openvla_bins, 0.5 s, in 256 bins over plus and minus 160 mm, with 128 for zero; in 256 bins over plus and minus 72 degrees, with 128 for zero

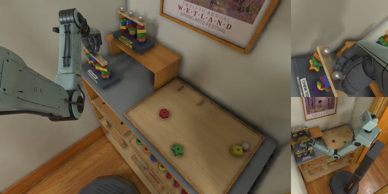R -285 -255 870, 1 62 78, 16 -77 61, 20, tips 13 37 148, 32 76 150, 7 76 150, -13 52 67. Base. Camera 678, 0 -64 -76

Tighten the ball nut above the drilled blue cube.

128 129 129 128 118 116 68 133 122 128 127 133 128 129 132 128 128 126 136 128 128 128
